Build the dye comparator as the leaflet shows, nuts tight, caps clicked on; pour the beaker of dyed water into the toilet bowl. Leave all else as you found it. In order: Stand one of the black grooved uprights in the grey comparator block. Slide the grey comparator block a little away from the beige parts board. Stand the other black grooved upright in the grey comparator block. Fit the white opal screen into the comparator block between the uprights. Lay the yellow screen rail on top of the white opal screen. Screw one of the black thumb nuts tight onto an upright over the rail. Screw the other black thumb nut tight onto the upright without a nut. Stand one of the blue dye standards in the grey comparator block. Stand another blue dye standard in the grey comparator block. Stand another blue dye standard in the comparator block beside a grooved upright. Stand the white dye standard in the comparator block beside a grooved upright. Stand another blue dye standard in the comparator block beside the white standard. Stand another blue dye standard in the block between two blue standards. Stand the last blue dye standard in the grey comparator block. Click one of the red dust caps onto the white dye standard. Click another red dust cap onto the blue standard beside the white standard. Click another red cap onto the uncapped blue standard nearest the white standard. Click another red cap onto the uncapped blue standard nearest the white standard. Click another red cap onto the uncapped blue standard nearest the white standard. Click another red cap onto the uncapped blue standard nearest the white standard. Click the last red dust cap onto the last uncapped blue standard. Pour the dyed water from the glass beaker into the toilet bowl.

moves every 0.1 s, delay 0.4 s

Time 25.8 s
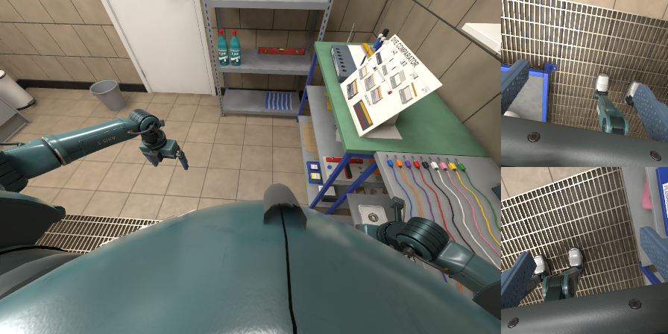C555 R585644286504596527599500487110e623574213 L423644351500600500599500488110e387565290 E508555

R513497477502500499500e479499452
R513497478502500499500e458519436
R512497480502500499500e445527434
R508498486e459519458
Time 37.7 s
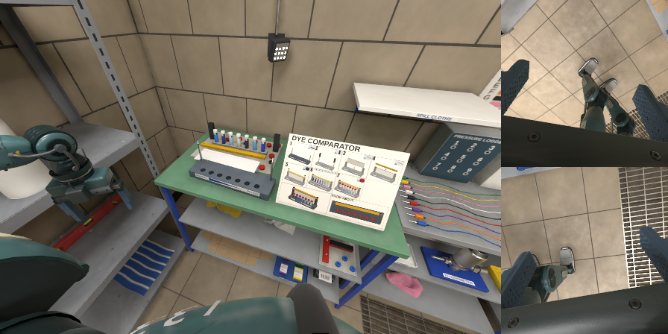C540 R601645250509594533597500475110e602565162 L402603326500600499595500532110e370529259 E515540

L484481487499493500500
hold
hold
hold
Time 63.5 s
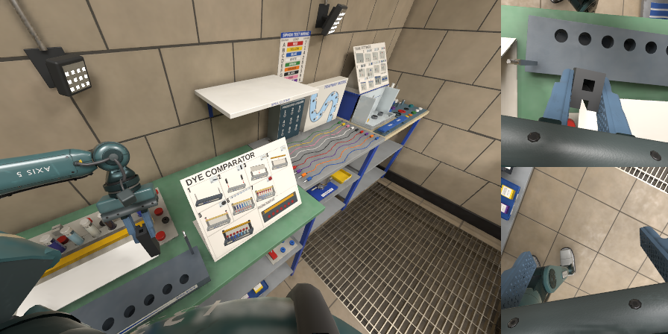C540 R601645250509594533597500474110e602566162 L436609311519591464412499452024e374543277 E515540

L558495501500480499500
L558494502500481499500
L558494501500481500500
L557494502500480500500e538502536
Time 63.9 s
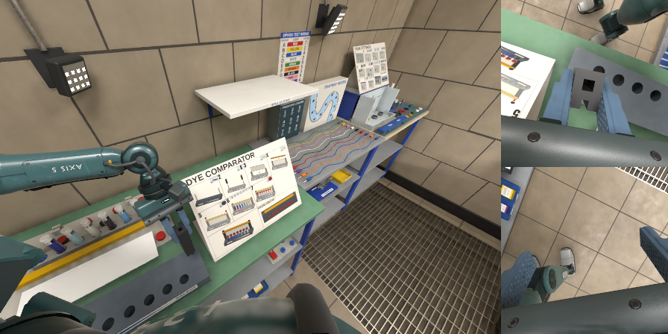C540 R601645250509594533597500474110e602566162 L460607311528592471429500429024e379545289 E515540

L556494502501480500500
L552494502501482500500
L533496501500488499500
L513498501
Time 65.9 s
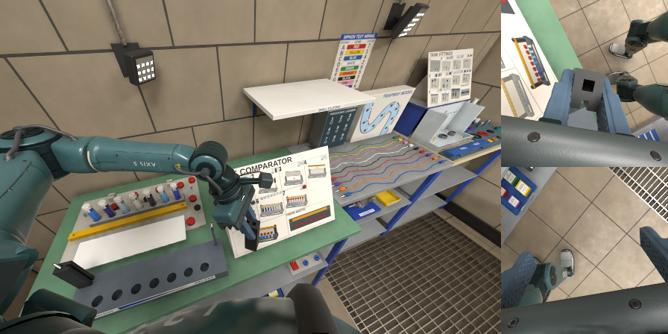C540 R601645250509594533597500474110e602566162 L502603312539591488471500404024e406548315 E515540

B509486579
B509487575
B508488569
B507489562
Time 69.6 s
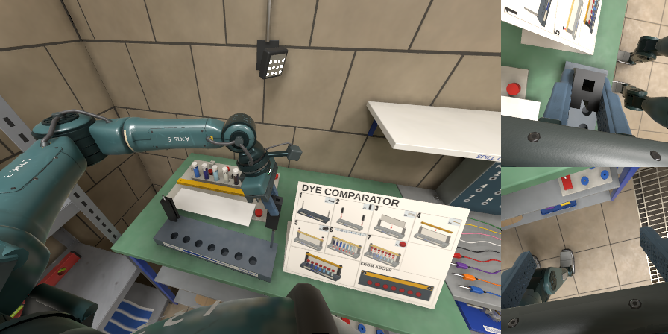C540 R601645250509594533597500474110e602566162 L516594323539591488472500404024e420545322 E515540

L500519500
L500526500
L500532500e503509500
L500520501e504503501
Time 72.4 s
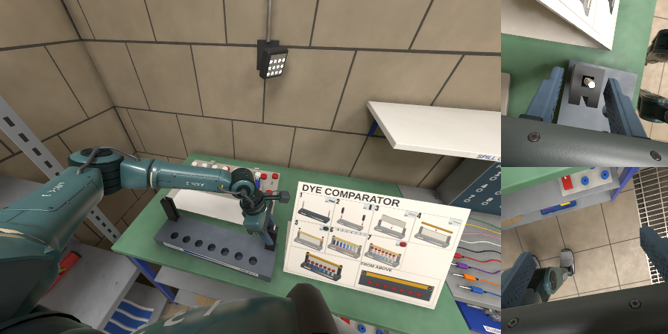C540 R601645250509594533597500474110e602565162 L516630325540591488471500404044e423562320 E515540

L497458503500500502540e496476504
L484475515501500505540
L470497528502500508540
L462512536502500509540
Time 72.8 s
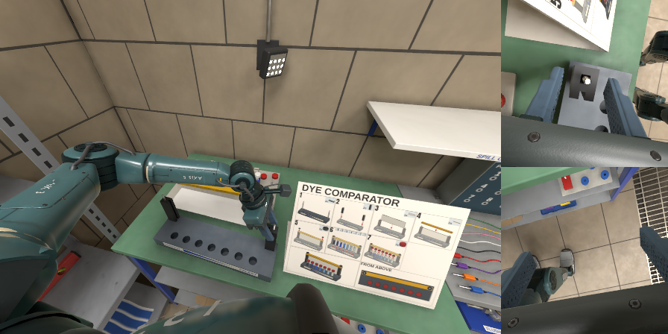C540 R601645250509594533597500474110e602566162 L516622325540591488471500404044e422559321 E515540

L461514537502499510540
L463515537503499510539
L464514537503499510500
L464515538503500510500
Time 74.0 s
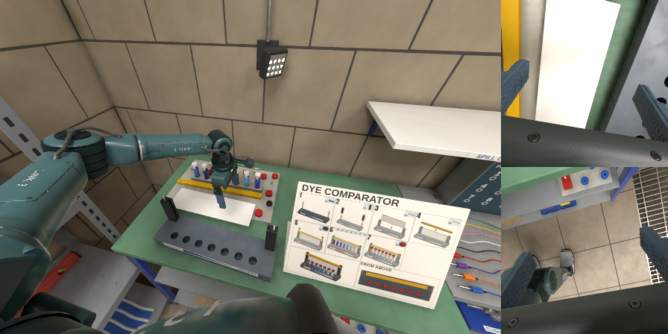C540 R601645250509594533597500474110e602566162 L479627364506600498473499404110e418552321 E515540

hold
hold
hold
L490509500e496500499
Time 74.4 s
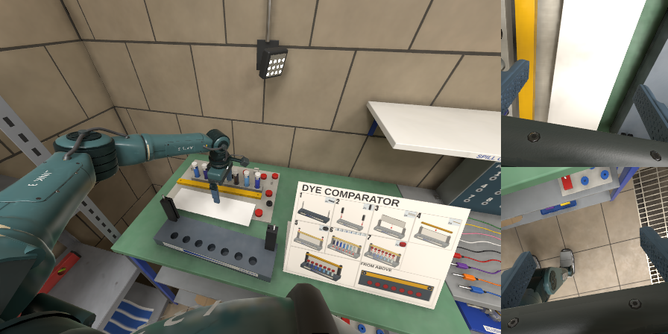C540 R601645250509594533597500474110e602566162 L474630371500600499473499404110e421553322 E515540

L480519501
L473526502
L474527502
L477527501
L483526501
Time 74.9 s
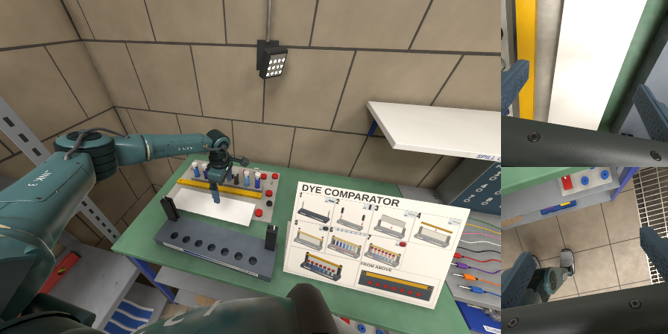C540 R601645250509594533597500474110e601566162 L473631371500600500473500404110e421553322 E515540

L490523500
L496519500
L499517500
L500515500
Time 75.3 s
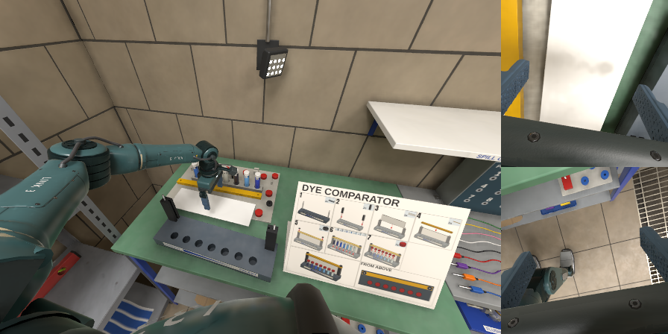C540 R601645250509594533597500474110e602565162 L462642372500600500474500404110e417558320 E515540

L500509501
L500503500
hold
hold
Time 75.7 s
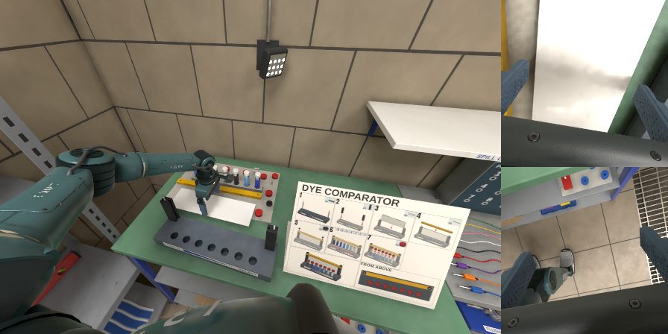C540 R601645250509594533597500474110e602565162 L459651372500600500473500404110e418562319 E515540

L500501500500499499500
L500503500
L500504500
L501504501
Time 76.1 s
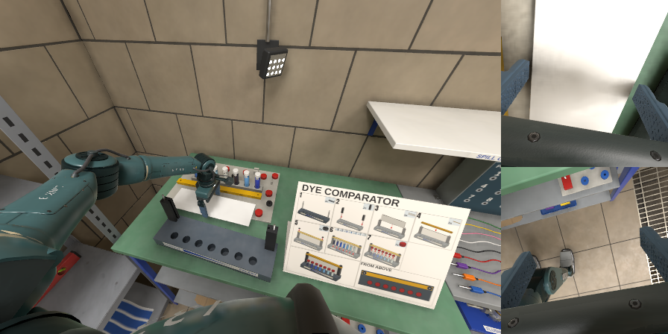C540 R601645250509594533597500474110e602566162 L459653372500600500474500404110e419563319 E515540

L501504501
L500504500
L499504500
L499504500
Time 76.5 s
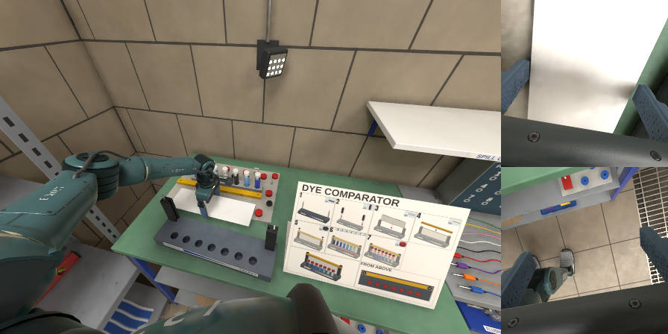C540 R601645250509594533597500474110e602566162 L459654372501600500474500403110e419564319 E515540

L500503500
hold
hold
L500500499500500500460
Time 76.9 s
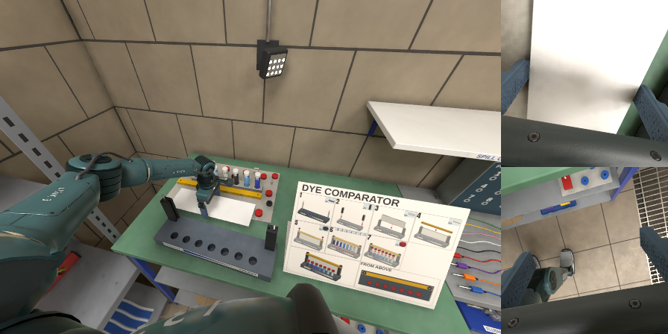C540 R601645250509594533597500474110e602566162 L459656372501600500474500403110e420565319 E515540

L500500499500500500460
L500500500500500500460
L500500500500500500490
L500500500500500500490
L500500500500500500490
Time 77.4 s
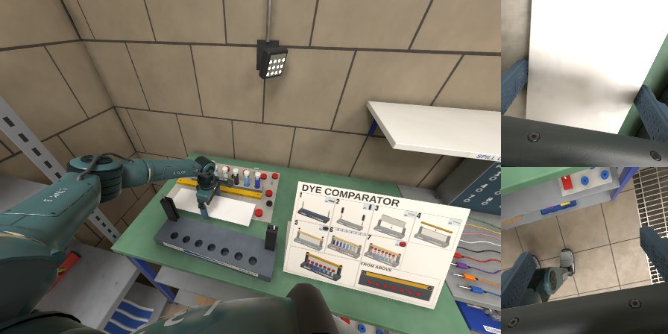C540 R601645250509594533597500474110e602566162 L459656372501600500474500403110e421565319 E515540

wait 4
L500489500
L500478500
L500471500
L500470499
L500469499
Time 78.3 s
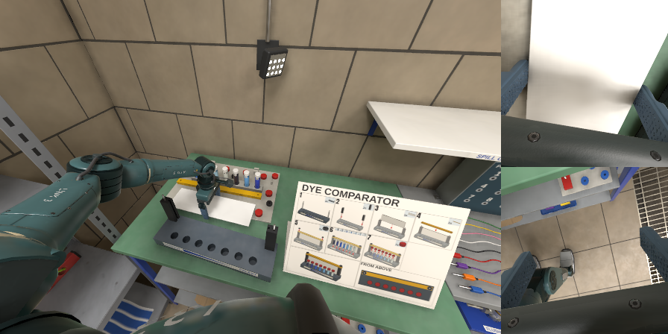C540 R601645250509594533597500474110e602566162 L459656372501600500474500403107e421565319 E515540

L501468498
L501468497
L501466496
L502465493
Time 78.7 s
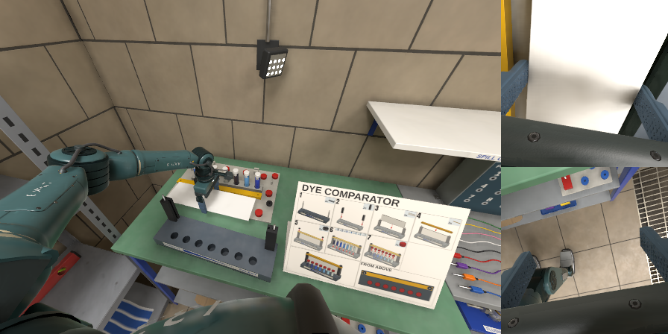C540 R601645250509594533597500474110e602566162 L459645371501600500474500403107e416560318 E515540

L503464490e490481498
L504463486
L505463480
L508468471499501500500
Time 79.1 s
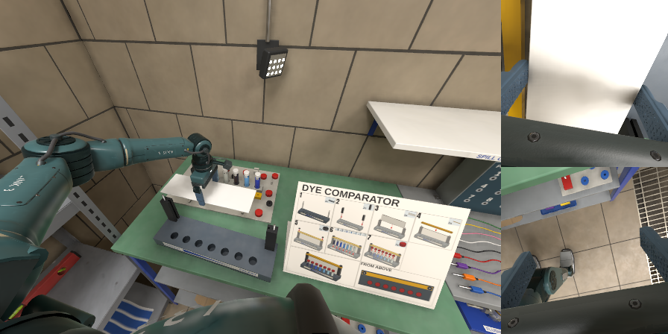C540 R601645250509594533597500474110e602566162 L460631370501600500474500403107e411554318 E515540

L511475462
L514484456
L516493454500501500500
L517504458
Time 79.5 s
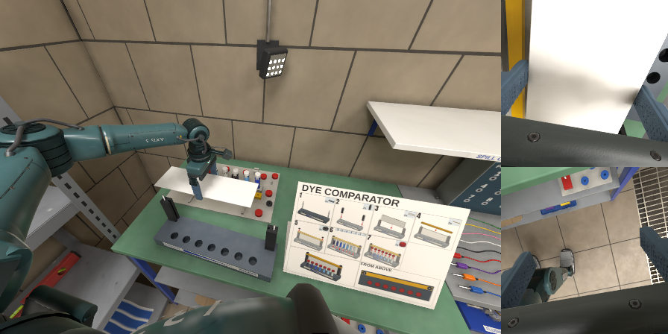C540 R601645250509594533597500474110e602566162 L462616363501600500474501403107e406546316 E515540

L515511467499501500500
L510510480499501500500
hold
L501500499
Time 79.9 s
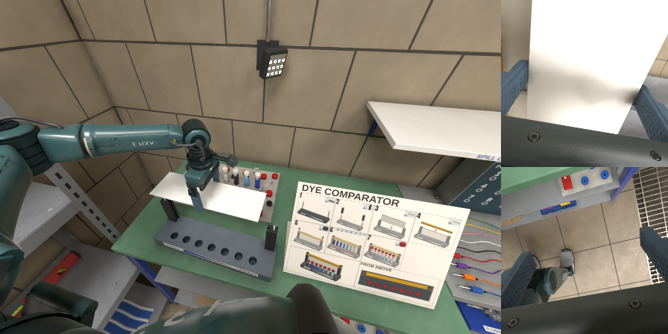C540 R601645250509594533597500474110e602566162 L468611345500600501473501404107e401543313 E515540

hold
L500500500
L500505499
L501511497e501500501
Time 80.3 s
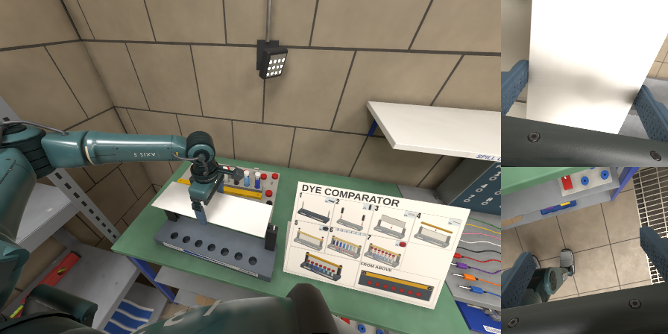C540 R601645250509594533597500474110e602566162 L471614338500600500472500404107e402545313 E515540

L502514496
L502512497
L501511497
L500509498
L500507499
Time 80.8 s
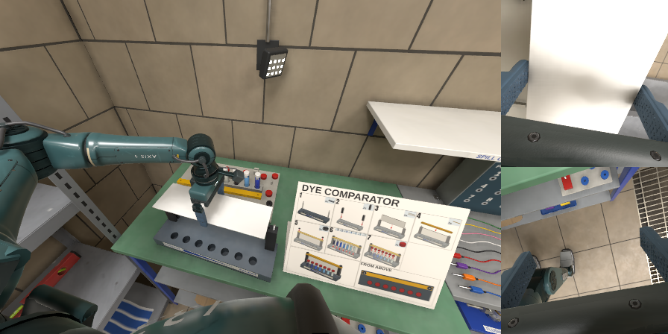C540 R601645250509594533597500474110e602566162 L471616338500600500472500404107e402545313 E515540

L500505500
L500503500
hold
hold
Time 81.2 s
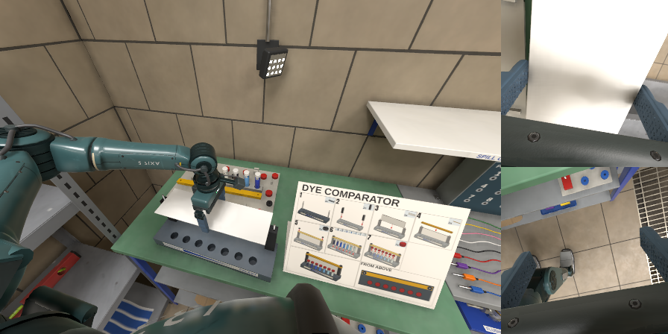C540 R601645250509594533597500474110e602565162 L472621337500600500472500404107e403547314 E515540

L501500503
L502500505
L502499504
hold
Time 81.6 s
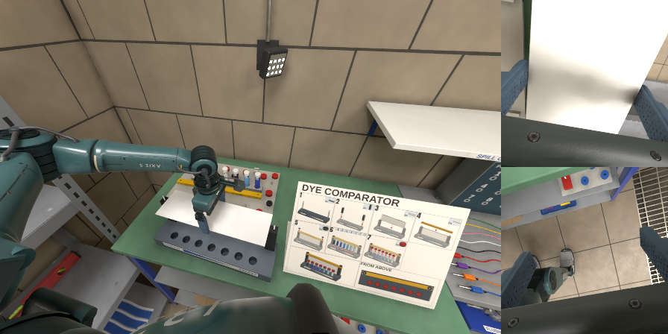C540 R601645250509594533597500474110e602565162 L472622337500600500472500404107e403548314 E515540

hold
hold
L499500500500500500510
hold
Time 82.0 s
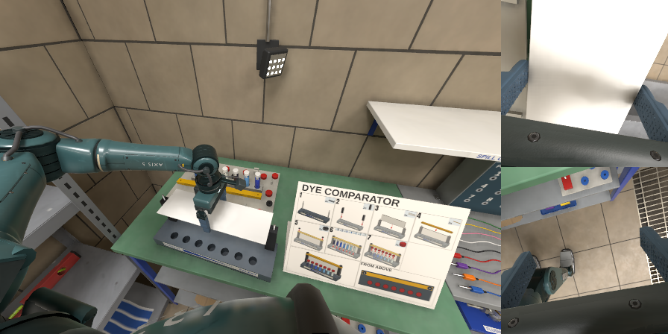C540 R601645250509594533597500474110e602565162 L472623338500600500472500404107e404548314 E515540

L500499500
L500493500
L501486500
L508483500502504495500
L517485500503508489460
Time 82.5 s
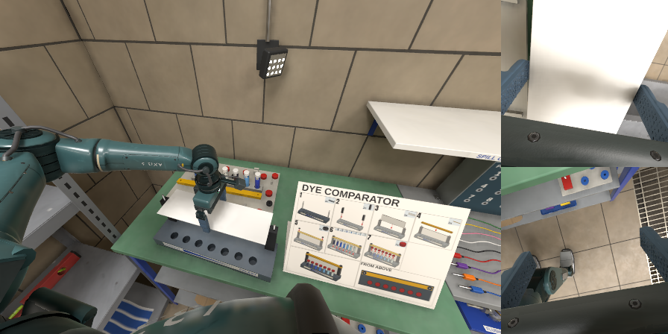C540 R601645250509594533597500474110e602565162 L472622338500600500472500404110e404548314 E515540

L521488500503509485460
L523489499504510484460
L523488498505510483500
L524487498505510483500
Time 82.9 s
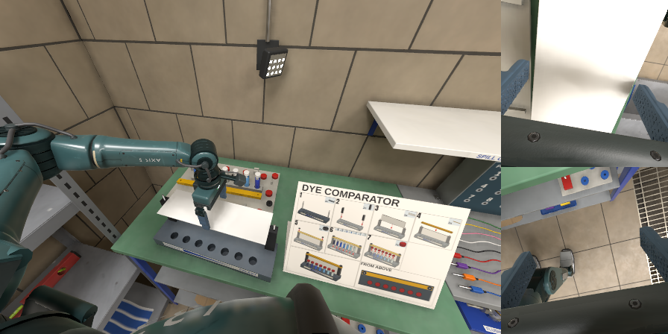C540 R601645250509594533597500474110e602565162 L473618338503600501470502405110e403546314 E515540

L523488497504509483460
L523488496505509482460
L522488496505509482460
L522488495505509483460
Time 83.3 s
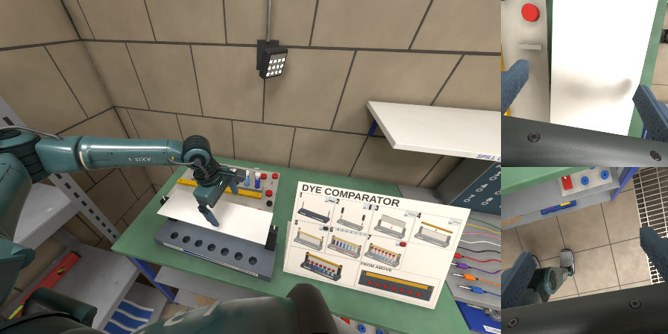C540 R601645250509594533597500474110e602565162 L482613338525597505459515410108e399547311 E515540

L523488494505508483460e493504494
L523488493506507482467e494504494
L521488492506507482500
L520488491506506482500
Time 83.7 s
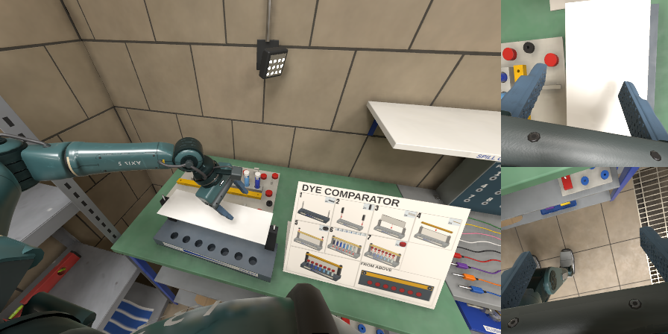C540 R601645250509594533597500474110e602565162 L492607337549587507453533418072e395549308 E515540

L520488490506506482500
L520488489507505481500
L519489488507504481500
L517490486507503481500
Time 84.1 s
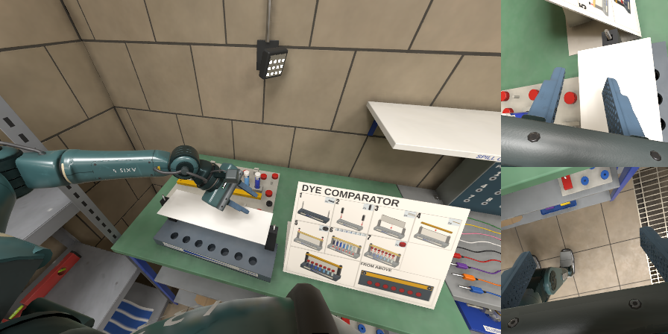C540 R601645250509594533597500474110e602566162 L501603334569572507455551427036e393551305 E515540

L515491485508501482500
L513493483508500482500
L510495483508498483500
L507497484507496485500e498528484
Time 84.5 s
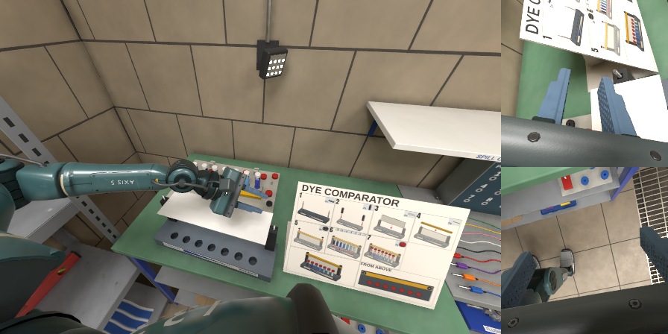C540 R601645250509594533597500474110e602566162 L509598330586550508466568436030e392556303 E515540

L504499483508494486500e497527482
L499502482508491487500e497521483
L493505481509488489500e495517481
L486510484508484492500
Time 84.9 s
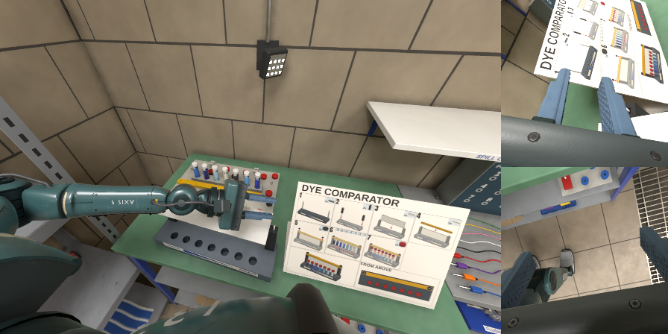C540 R601645250509594533597500474110e602566162 L514595323596526512485582444030e391564299 E515540

L481512487508482495500
L477514490507482498500
L475515494506481500500
L473516498506481502500
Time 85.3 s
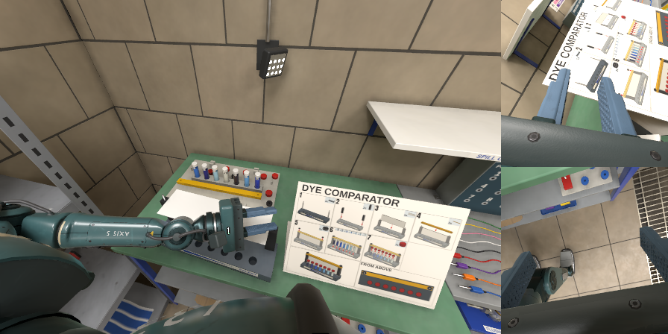C540 R601645250509594533597500474110e602565162 L514596316596507526506589454030e389573292 E515540

L471517500506481504500
L469517502505482505500
L469517504505482506500
L469516506505482507500
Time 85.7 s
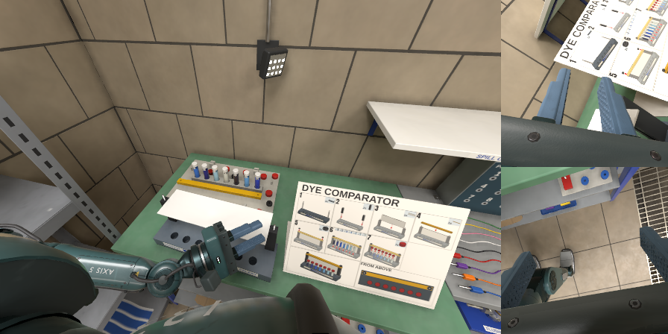C540 R601645250509594533597500474110e602566162 L505602312587499550520592467030e387578283 E515540

L468516507505482507500
L467516508504482508500
L467515509505482508500
L467514510505482509500e502505495
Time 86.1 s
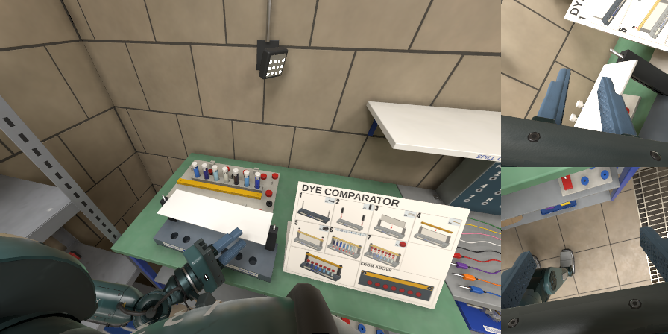C540 R601645250509594533597500474110e602566162 L492609312571500571520596480030e385580277 E515540

L468514511505483509500
L468513511505484509500
L475511509504487508500
L488505504
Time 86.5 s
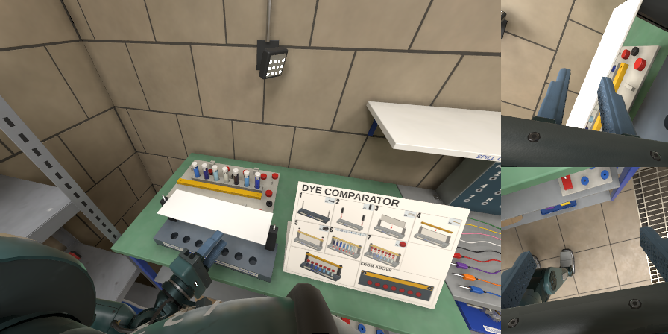C540 R601645250509594533597500474110e602566162 L479615315550501586512599491030e384581272 E515540

L497501501
hold
hold
L504500509501500499500
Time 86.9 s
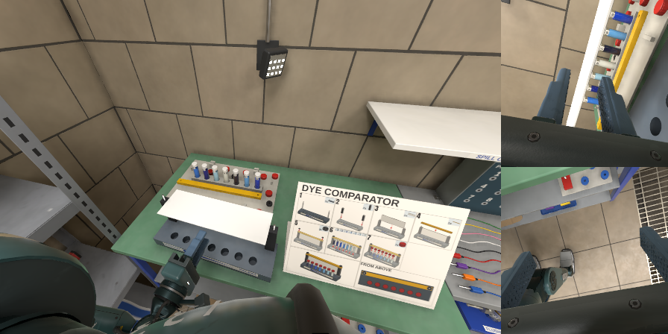C540 R601645250509594533597500474110e602566162 L466620319530500595501600500030e385583271 E515540

L507500518
L507500521501500500500
L506500518501500500500
L505500516
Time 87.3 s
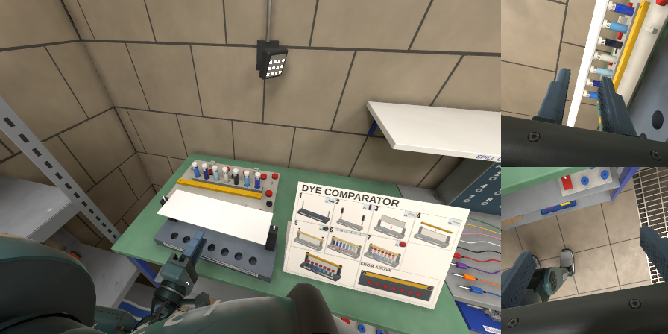C540 R601645250509594533597500474110e602566162 L465621320529500596500600500030e385583271 E515540

L504500515
L503500509
hold
L500500500
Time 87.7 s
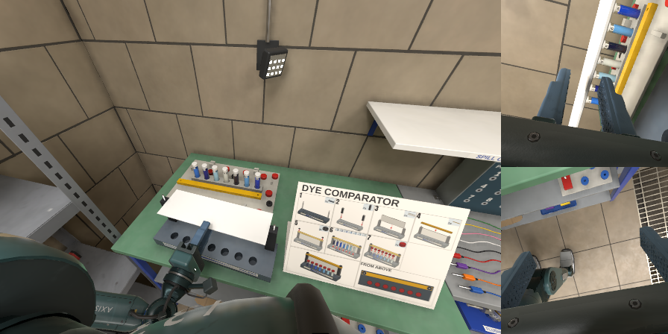C540 R601645250509594533597500474110e602566162 L468621327528498596500600502030e387585273 E515540

L500500500500500500470
hold
L500500500
hold
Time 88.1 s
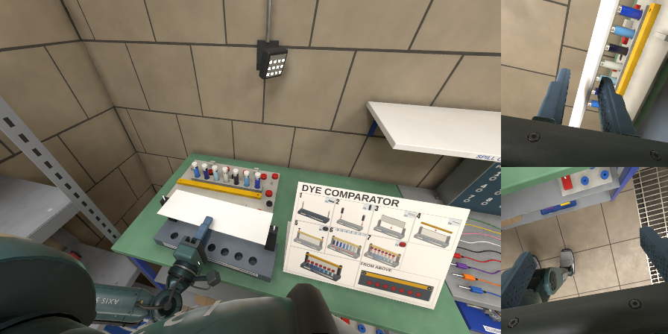C540 R601645250509594533597500474110e602566162 L469621331528498596501600502030e388586274 E515540

hold
hold
hold
hold
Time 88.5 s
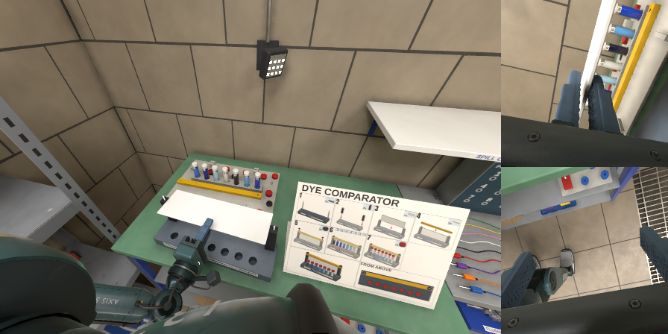C540 R601645250509594533597500474110e602566162 L469621331528498596501600502006e388586274 E515540

L500482502499500500500
L499467507497500501500
L498466521489500504500e486471514
L497478534480500506500e488467519
L496500542474501508500e494471520
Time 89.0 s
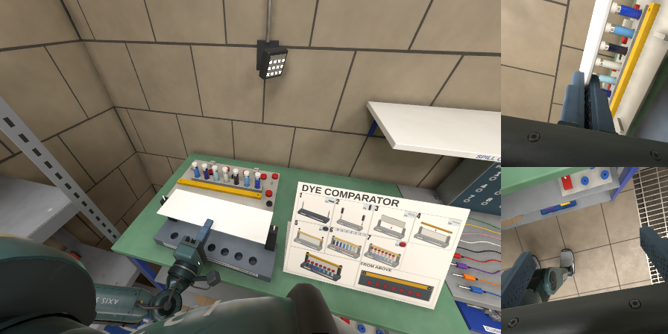C540 R601645250509594533597500474110e602566162 L469621331528499596500600501003e388586274 E515540

L496520542472501508500e501481520
L496526537472500508500e505487521
L497521529472500508500
L498511517472501508500
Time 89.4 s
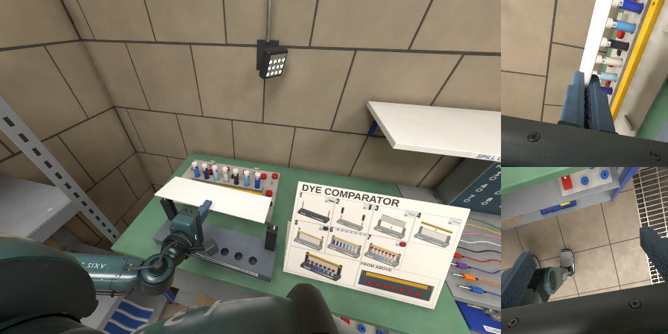C540 R601645250509594533597500474110e602566162 L468609341528520594494598481003e383575279 E515540

L500500507472501508500
L502487497471500508500
L504474485470500509500
L506463475469501509500
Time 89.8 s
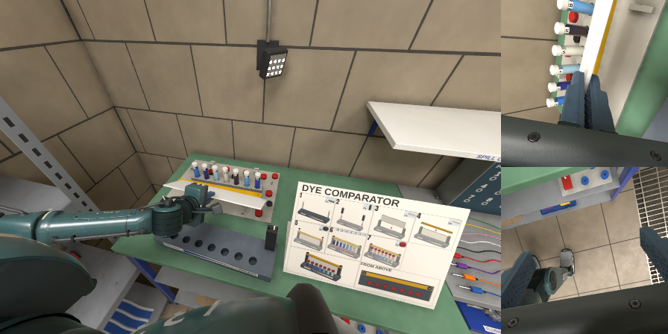C540 R601645250509594533597500474110e602566162 L467618356524559577484581444003e385569288 E515540

L507456468469501509500
L506458468470501508500
L505468471472500508500
L503481478477500507500
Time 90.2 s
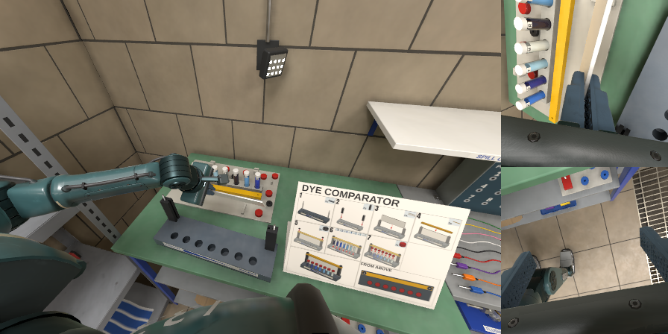C540 R601645250509594533597500474110e602566162 L468611353516588546476548416003e389563297 E515540

L501492487487500504500
hold
hold
L500500500
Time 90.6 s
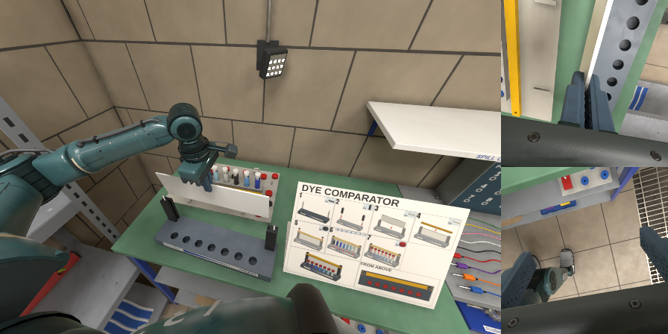C540 R601645250509594533597500474110e602566162 L471595341506600506471508405003e399558308 E515540

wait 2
L500503501
L501508502
L501511502
L501511502499500500500
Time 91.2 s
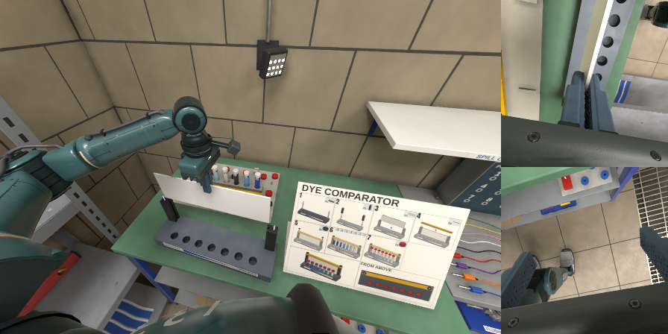C540 R601645250509594533597500474110e602566162 L471594339504600499471500404003e401557311 E515540

L500508501
L500506501
L500505500
L500506500
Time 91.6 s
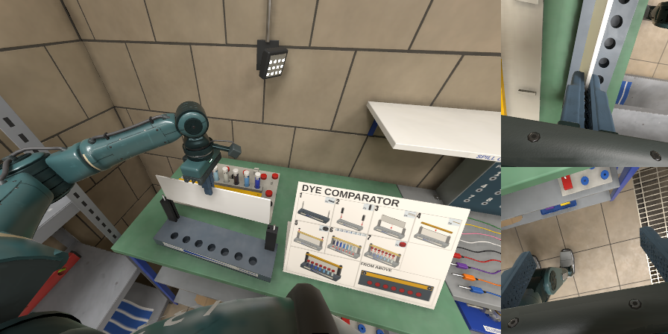C540 R601645250509594533597500474110e602566162 L471597339504600499471500404003e402558311 E515540

hold
hold
hold
L498499501499500497500
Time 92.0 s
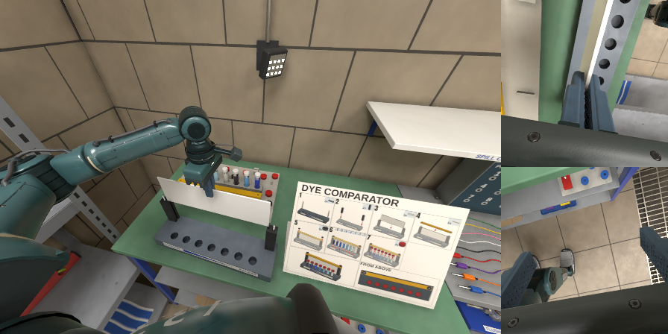C540 R601645250509594533597500474110e601566162 L471600340503600499471500404003e402560311 E515540

L498496501
L499493500499501496500
L500493500500501497500
L501495500
L501497500
